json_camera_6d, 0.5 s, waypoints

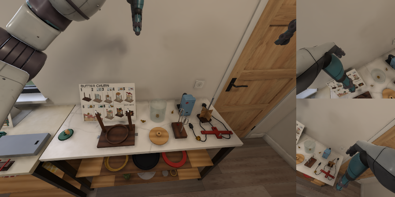R 476 -163 316, 0 78 62, -6 -62 78, 119, tips 21 -14 152, 30 130 154, 6 130 155. L -48 -319 487, 0 78 62, 6 62 -78, 119, tips 21 14 152, 30 -130 154, 6 -130 154. Base. Head -4 38. Camera 679, 0 -78 -62
{"right": {"position": [0.476, -0.163, 0.316], "rotation": [-0.998, 0.040, -0.049, -0.063, -0.621, 0.781], "gripper": 0.119, "thumb": [0.021, -0.014, 0.152], "index": [0.030, 0.130, 0.154], "middle": [0.006, 0.130, 0.155]}, "left": {"position": [-0.048, -0.319, 0.487], "rotation": [0.998, -0.043, 0.047, 0.063, 0.623, -0.780], "gripper": 0.119, "thumb": [0.021, 0.014, 0.152], "index": [0.030, -0.130, 0.154], "middle": [0.006, -0.130, 0.154]}, "base": [0.000, 0.000, 0.000], "head": [-0.063, 0.672]}

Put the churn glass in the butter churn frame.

{"right": {"position": [0.473, -0.163, 0.313], "rotation": [-0.998, 0.039, -0.049, -0.062, -0.622, 0.780], "gripper": 0.119, "thumb": [0.021, -0.014, 0.152], "index": [0.030, 0.130, 0.154], "middle": [0.006, 0.130, 0.155]}, "left": {"position": [-0.050, -0.320, 0.485], "rotation": [0.998, -0.041, 0.048, 0.063, 0.621, -0.781], "gripper": 0.119, "thumb": [0.021, 0.014, 0.152], "index": [0.030, -0.130, 0.154], "middle": [0.006, -0.130, 0.154]}, "base": [0.003, -0.027, 0.016], "head": [-0.063, 0.672]}
